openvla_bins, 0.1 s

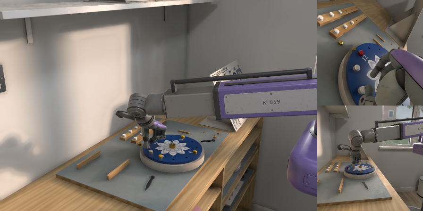R -29 153 1231, 0 94 34, 47 -30 83, 3, tips 17 32 104, 18 64 104, 7 35 84, -9 31 76, -18 32 68. Base. Camera 650, 1 -94 -34

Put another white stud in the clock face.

124 119 142 128 123 126 9 128 128 128 128 128 128 128 128 128 128 128 128 128 128 129 128 128 128
